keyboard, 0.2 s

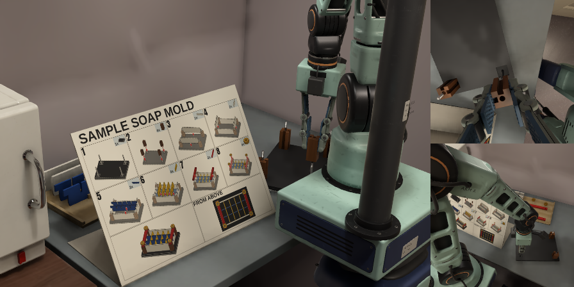R 245 652 1389, 0 100 0, 93 0 -38, 23. Base. Camera 796, 1 43 90, 100 -3 0

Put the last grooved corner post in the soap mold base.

> f4 x11
